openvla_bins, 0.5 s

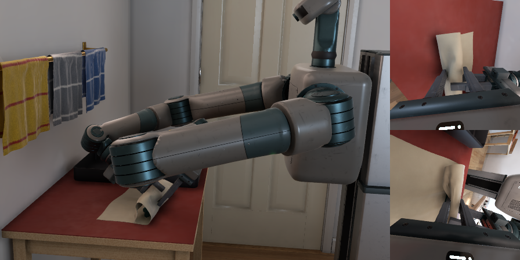R -117 191 1344, 77 63 -9, 60 -76 -25, 27. L -126 194 1308, -56 70 44, -79 -60 -5, 53. Base. Camera 539, 3 -97 -23

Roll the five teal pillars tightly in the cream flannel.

128 128 128 128 128 128 53 136 113 117 130 135 114 131 128 128 128
